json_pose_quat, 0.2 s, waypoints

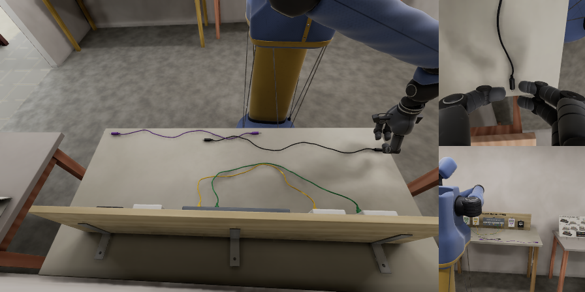R 603 357 904, 1 15 -99, -100 8 0, 20, tips 0 -22 159, 15 21 160, -15 21 160. Camera 1126 -165 1570, -55 -13 -83, -14 99 -6
{"arm": {"position": [0.603, 0.357, 0.904], "rotation": [0.057, -0.675, 0.734, 0.051], "gripper": 0.020, "thumb": [0.000, -0.022, 0.159], "index": [0.015, 0.021, 0.160], "middle": [-0.015, 0.021, 0.160]}}

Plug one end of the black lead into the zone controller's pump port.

{"arm": {"position": [0.603, 0.356, 0.870], "rotation": [0.054, -0.712, 0.698, 0.054], "gripper": 0.021, "thumb": [0.000, -0.022, 0.158]}}
